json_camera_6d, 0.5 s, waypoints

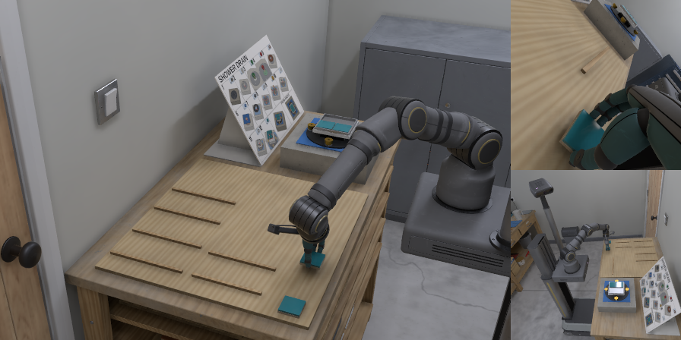R 132 197 1462, -1 85 52, 37 -48 79, 44, tips 13 9 105, 18 65 105, 3 66 106. Base. Camera 947, 2 -86 -50
{"arm": {"position": [0.132, 0.197, 1.462], "rotation": [-0.928, -0.205, 0.312, 0.373, -0.481, 0.793], "gripper": 0.044, "thumb": [0.013, 0.009, 0.105], "index": [0.018, 0.065, 0.105], "middle": [0.003, 0.066, 0.106]}, "base": [0.000, 0.000, 0.000]}

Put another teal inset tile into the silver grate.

{"arm": {"position": [0.131, 0.196, 1.464], "rotation": [-0.931, -0.206, 0.301, 0.364, -0.480, 0.798], "gripper": 0.030, "thumb": [0.013, 0.015, 0.104], "index": [0.018, 0.061, 0.104], "middle": [0.003, 0.063, 0.105]}, "base": [0.033, -0.031, 0.006]}
